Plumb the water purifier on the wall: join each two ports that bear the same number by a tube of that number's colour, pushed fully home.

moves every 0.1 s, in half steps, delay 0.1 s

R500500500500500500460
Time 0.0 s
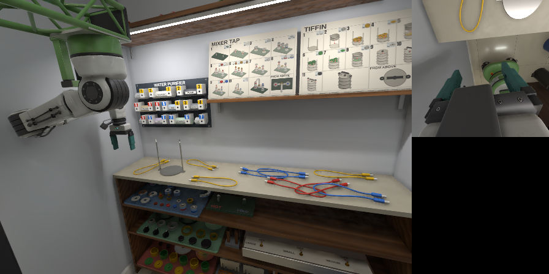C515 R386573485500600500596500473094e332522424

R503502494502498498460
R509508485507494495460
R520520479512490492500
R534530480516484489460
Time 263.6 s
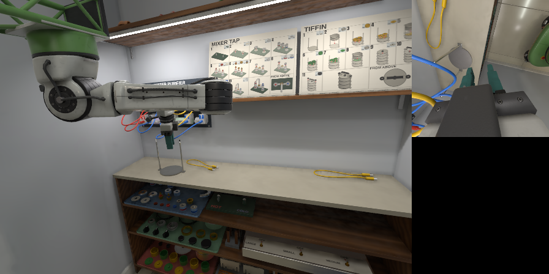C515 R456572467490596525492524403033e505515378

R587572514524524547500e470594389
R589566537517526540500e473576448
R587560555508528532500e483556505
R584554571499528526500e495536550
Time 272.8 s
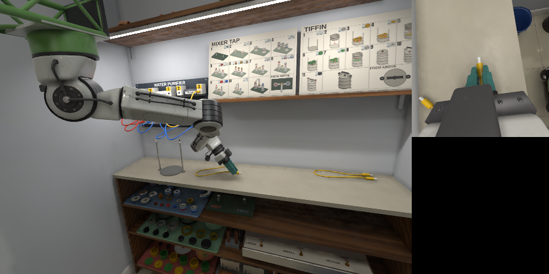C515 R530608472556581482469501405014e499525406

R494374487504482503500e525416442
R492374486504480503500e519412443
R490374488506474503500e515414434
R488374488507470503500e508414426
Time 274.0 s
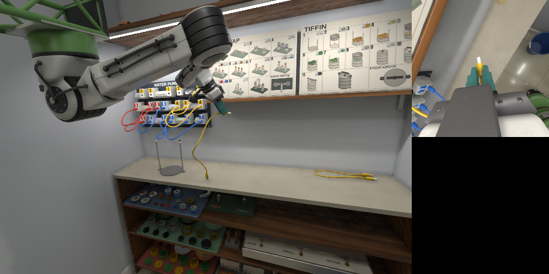C515 R516525466541584536539519410014e499472359

R418400525513450507500e497514471
R406414533513450507500e502514488
R393430541513452507500e503502507
R385444548513454507500e508502524
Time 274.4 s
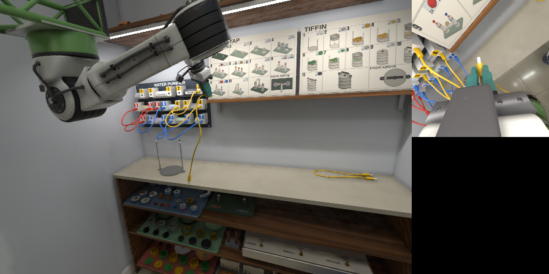C515 R499508471524581553564527428014e499474356

R380460553511458508500e513506541
R379474557511460506500e514508558
R382486565509466506500e513502572
R391494571507474503500e510496587
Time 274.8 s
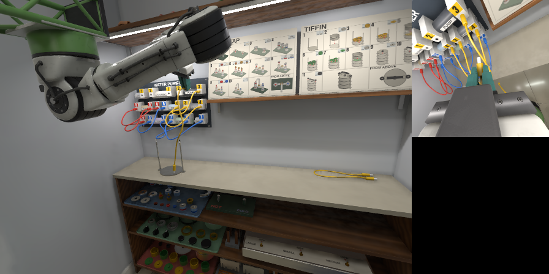C515 R473501482503577564581535453014e501474364

R406500578506482503500e504492596
R424504581504486503500e498494599
R446508583504490503500e495500593
R466510581502494500500e492504586
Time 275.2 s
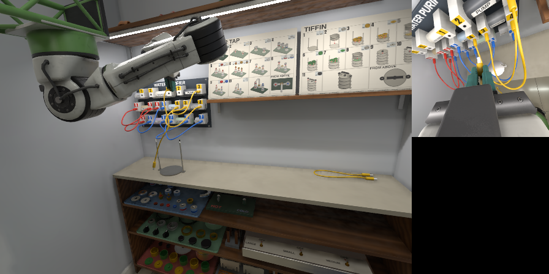C515 R453501501492575566586539466014e501472389

R489512577e490506575
R506514576e490508563
R520514569e492514551
R527514560e494516542
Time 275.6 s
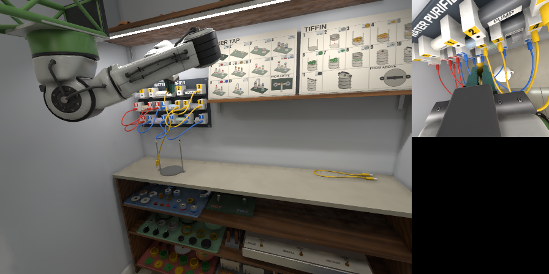C515 R452504515491575566586539467014e499473401

R524510543e497514528
R517506528e497508518
R508502514e499504508
Re500500502
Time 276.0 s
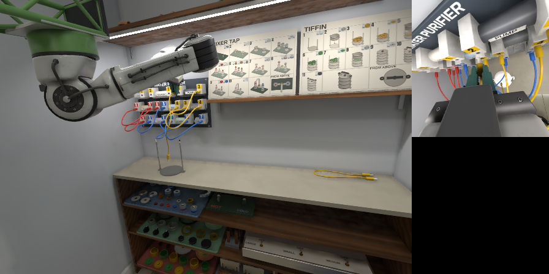C515 R456506524492575566586539467014e497476408

hold
hold
hold
hold
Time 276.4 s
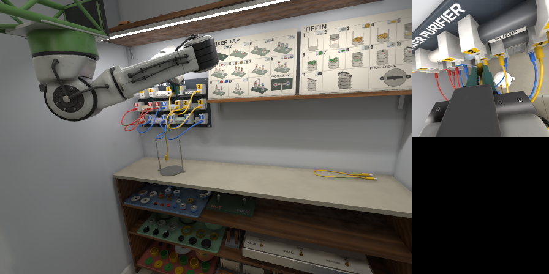C515 R456506524492575566586539467014e497476408

hold
hold
hold
hold
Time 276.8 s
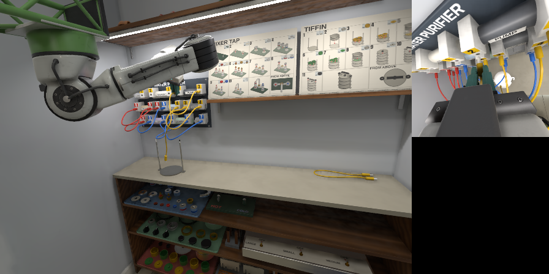C515 R456506524492575566586539467014e497476408

hold
hold
hold
hold
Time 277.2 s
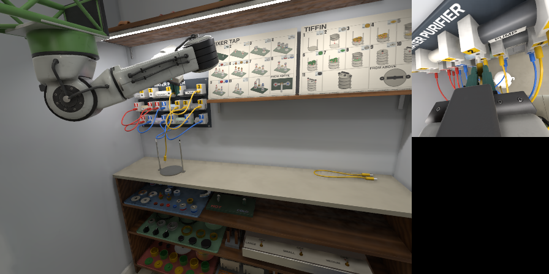C515 R456506524492575566586539467014e497476408

hold
hold
hold
hold
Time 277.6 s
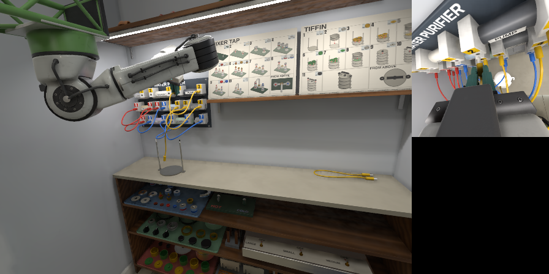C515 R456506524492575566586539467014e497476408

hold
hold
R503500505
R504498509
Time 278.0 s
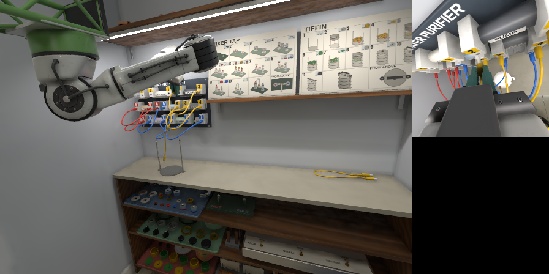C515 R457506524492575566586539467014e497476408

R506498513
R507498516
R507500518
R508500520
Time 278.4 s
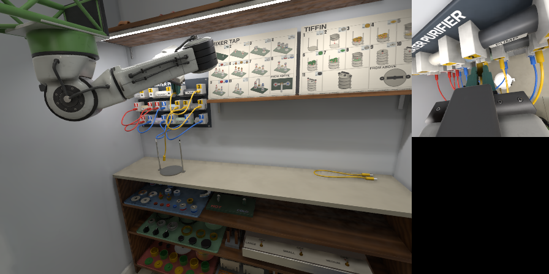C515 R457506527491575566586539467014e497477410

R512500523
R512500523500500502500
R513500527
R513500529
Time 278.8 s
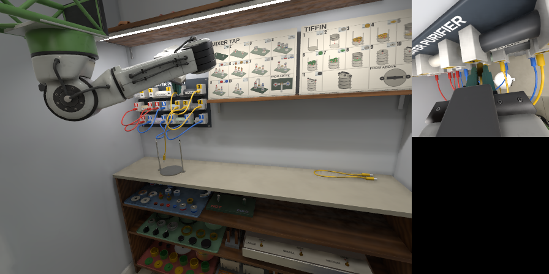C515 R458506529489576564586539468014e496477413

R512498525504504499500
R512498523e494494509
R508500514509504496500
R503500505511504496500
